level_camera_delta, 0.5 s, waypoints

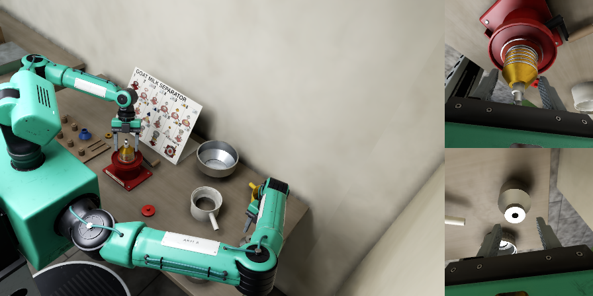R 274 1063 714, -16 96 -22, 80 0 -60, 58. L -242 1029 1055, 5 91 -42, 99 0 12, 68. Base. Camera 1171, 10 67 73, 99 -15 0

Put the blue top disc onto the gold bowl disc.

R500500500 L498478518 B500500500
